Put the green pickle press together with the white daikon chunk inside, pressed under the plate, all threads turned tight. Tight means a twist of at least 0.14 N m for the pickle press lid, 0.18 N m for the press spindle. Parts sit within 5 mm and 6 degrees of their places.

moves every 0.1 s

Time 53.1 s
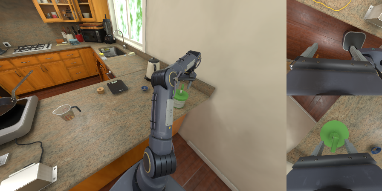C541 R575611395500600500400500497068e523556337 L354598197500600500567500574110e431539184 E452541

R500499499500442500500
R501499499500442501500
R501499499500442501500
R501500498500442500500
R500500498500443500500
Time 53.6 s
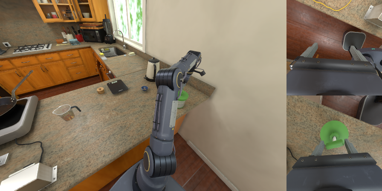C541 R575611395500600500453500412068e528553333 L354598197500600500567500574110e431539184 E452541

R500499499500443500500
R500499500500442500500
R501499499500443500500
R501499499500442500500
R500499499500442500500e504499498
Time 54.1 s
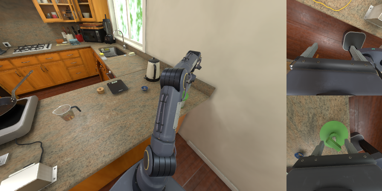C541 R575611395500600500553500415068e531552330 L354598197500600500567500574110e431539184 E452541

R500499499500443500500
R500500499500442500500
R501500498500443500500
R501499498500443500500
R500499499500442500500
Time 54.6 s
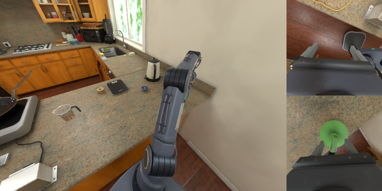C541 R575611395500600500600500492068e534551328 L354598197500600500567500574110e431539184 E452541

R500499499500442500500
R500499499500442500500
R501499499500442500500
R501500499500443500500
R500500499500442500500
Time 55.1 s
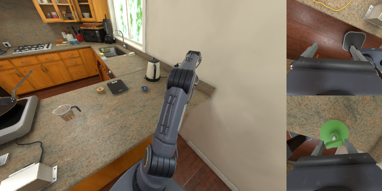C541 R575611395500600500557500582068e537551327 L354598197500600500567500574110e431539184 E452541

R500499499500441500500
R500499499500442500500
R500499499500444500500
R501500499500442500500
R501499499500455500500
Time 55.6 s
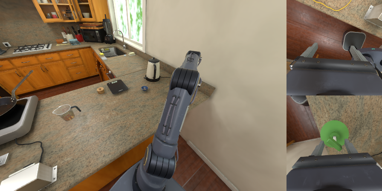C541 R575611395500600500448500586068e539550326 L354598197500600500567500574110e431539184 E452541

R501499499500477500500
R500499499
hold
hold
R500499500500500500490
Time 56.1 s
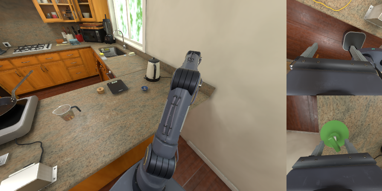C541 R575611395500600500432500573068e540550325 L354598197500600500567500574110e431539184 E452541

R499499500500500500460
R499500500500500500460
R500500499501500500460
R500499499501500500460
R500499499500500500465
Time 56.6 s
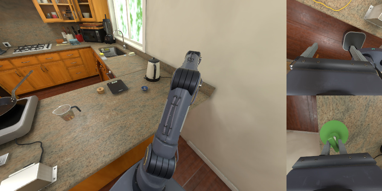C541 R575611395500600500432500573019e540550325 L354598197500600500567500574110e431539184 E452541

R500499499
hold
hold
R501499499500504500500
R501500499500523500500
